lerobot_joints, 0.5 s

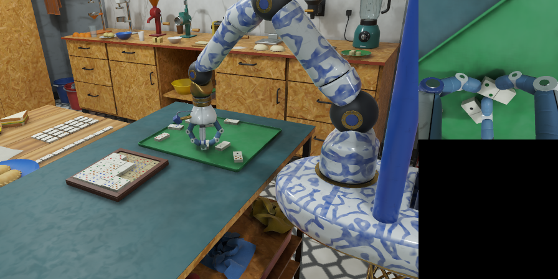R joints -9 33 -13 105 10 44 51, 517 -7 14, 0 0 -100, 49 -87 0, 27, tips 0 -20 131, 20 9 133, -20 9 133. Torso joints 512. Base. Camera -110 892 546, 51 -75 -42, -84 -54 -5
{"j1.pos": -9.1, "j2.pos": 33.0, "j3.pos": -12.8, "j4.pos": 104.6, "j5.pos": 10.3, "j6.pos": 43.8, "j7.pos": 51.3, "grip.pos": 19, "thumb_x.pos": 0.0, "thumb_y.pos": -19.9, "thumb_z.pos": 130.6, "index_x.pos": 20.0, "index_y.pos": 8.7, "index_z.pos": 132.5, "middle_x.pos": -20.0, "middle_y.pos": 9.3, "middle_z.pos": 132.5, "t1.pos": 512.0, "forward.pos": 0.0, "left.pos": 0.0, "turn_left.pos": 0.0}

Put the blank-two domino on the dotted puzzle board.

{"j1.pos": -11.8, "j2.pos": 30.8, "j3.pos": -9.3, "j4.pos": 100.0, "j5.pos": 8.7, "j6.pos": 50.1, "j7.pos": 46.8, "grip.pos": 8, "thumb_x.pos": 0.0, "thumb_y.pos": -20.6, "thumb_z.pos": 130.6, "index_x.pos": 14.0, "index_y.pos": 7.7, "index_z.pos": 129.5, "middle_x.pos": -14.6, "middle_y.pos": 9.0, "middle_z.pos": 129.5, "t1.pos": 512.0, "forward.pos": 0.1, "left.pos": -0.1, "turn_left.pos": 0.0}
